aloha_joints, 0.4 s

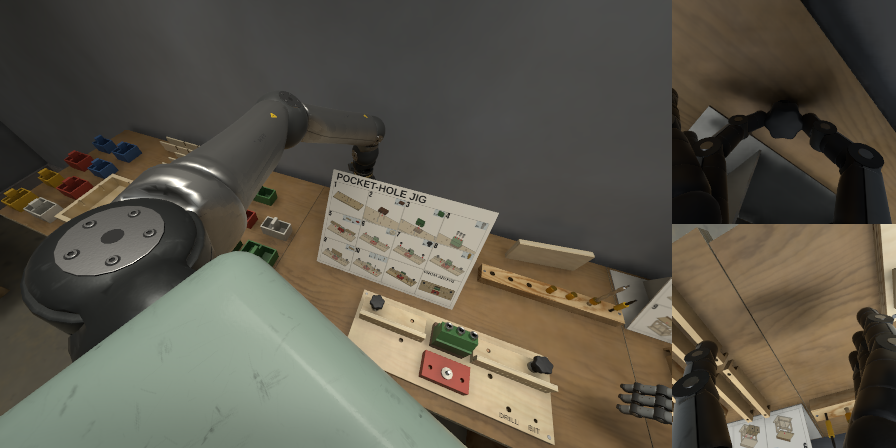R joints 101 59 -125 91 -65 5 31, 519 -432 122, 0 0 -100, 0 100 0, 126, tips 0 -75 145, 23 74 147, 0 74 147, -23 74 147. L joints 82 36 -116 53 -60 13 -97, 626 393 35, 0 -1 -100, 87 -49 1, 30, tips 0 25 145, 23 -95 135, 0 -23 146, -23 -92 138. Torso joints 854. Base. Head 42 53. Camera 112 49 732, 45 40 -80, 67 -75 0
[1.427, 0.625, -2.018, 0.921, -1.055, 0.221, -1.699, 0.24, 0.000, 0.025, 0.145, 0.023, -0.095, 0.135, 0.000, -0.023, 0.146, -0.023, -0.092, 0.138, 1.764, 1.031, -2.174, 1.584, -1.129, 0.091, 0.542, 1.00, 0.000, -0.075, 0.145, 0.023, 0.074, 0.147, 0.000, 0.074, 0.147, -0.023, 0.074, 0.147, 0.854, 0.000, 0.000, 0.000, 0.728, 0.918]

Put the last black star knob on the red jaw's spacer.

[1.431, 0.627, -2.017, 0.926, -1.059, 0.219, -1.698, 0.12, 0.000, 0.014, 0.142, 0.023, -0.084, 0.142, 0.000, -0.008, 0.142, -0.023, -0.088, 0.140, 1.764, 1.031, -2.174, 1.584, -1.129, 0.091, 0.542, 1.00, 0.000, -0.075, 0.145, 0.023, 0.074, 0.147, 0.000, 0.074, 0.147, -0.023, 0.074, 0.147, 0.854, 0.000, 0.000, 0.000, 0.727, 0.918]
